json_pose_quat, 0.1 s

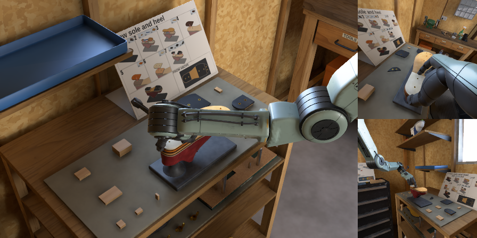R 625 153 956, 36 -7 -93, -18 -98 0, 48, tips 20 11 149, 20 101 150, 8 55 76, -13 51 67. Camera 99 874 1808, 43 -62 -66, -82 -58 1
{"arm": {"position": [0.625, 0.153, 0.956], "rotation": [0.017, 0.979, -0.090, 0.183], "gripper": 0.048, "thumb": [0.020, 0.011, 0.149], "index": [0.020, 0.101, 0.150], "middle": [0.008, 0.055, 0.076], "ring": [-0.013, 0.051, 0.067]}}

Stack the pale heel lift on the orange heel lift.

{"arm": {"position": [0.625, 0.153, 0.954], "gripper": 0.033, "thumb": [0.019, 0.015, 0.149], "index": [0.020, 0.097, 0.150], "middle": [0.008, 0.054, 0.076]}}
